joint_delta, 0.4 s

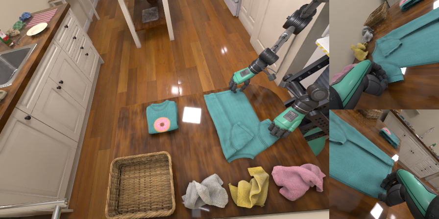R joints 0 27 -38 119 -9 -73 47, 378 -98 796, 1 -1 -100, 100 0 1, 16, tips 15 32 125, 21 63 125, 4 63 125, -12 63 122, -27 64 110. L joints -22 20 -29 129 -30 -82 65, 295 157 794, 0 -1 -100, -87 -50 1, 0, tips 16 -44 120, 20 -58 123, 4 -60 123, -12 -61 122, -28 -63 109. Torso joints 317. Base. Camera 681 465 1556, 13 -56 -82, -98 7 -20

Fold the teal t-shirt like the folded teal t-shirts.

R504498500492503502498484t502527489i499487495m500494497r500495500l500495500 L502501504496505503499500t502480490i499515495m500507499r500505500l500505500
